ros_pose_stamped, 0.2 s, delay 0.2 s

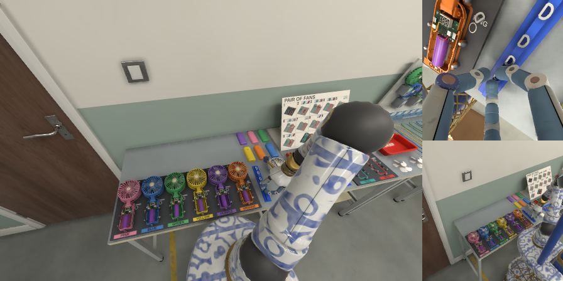R 336 -186 30, 3 38 -93, -7 -92 -38, 8, tips 0 -12 145, 12 6 146, -11 5 146. Base. Camera 41 134 730, 67 -14 -73, -20 -98 0
pose: {position: {x: 0.3361, y: -0.1856, z: 0.0303}, orientation: {x: -0.981, y: 0.035, z: -0.007, w: 0.193}}
gripper: {position: 0.0084}
thumb: {thumb_x: 0.0000, thumb_y: -0.0117, thumb_z: 0.1455}
index: {index_x: 0.0117, index_y: 0.0058, index_z: 0.1461}
middle: {middle_x: -0.0109, middle_y: 0.0049, middle_z: 0.1460}
base: {forward: 0.0000, left: 0.0000, turn_left: 0.000}

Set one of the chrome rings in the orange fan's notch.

pose: {position: {x: 0.3479, y: -0.1665, z: 0.0662}, orientation: {x: -0.981, y: 0.023, z: -0.004, w: 0.192}}
gripper: {position: 0.0044}
thumb: {thumb_x: 0.0000, thumb_y: -0.0114, thumb_z: 0.1454}
index: {index_x: 0.0087, index_y: 0.0049, index_z: 0.1446}
middle: {middle_x: -0.0080, middle_y: 0.0044, middle_z: 0.1448}
base: {forward: 0.0000, left: -0.0001, turn_left: 0.000}
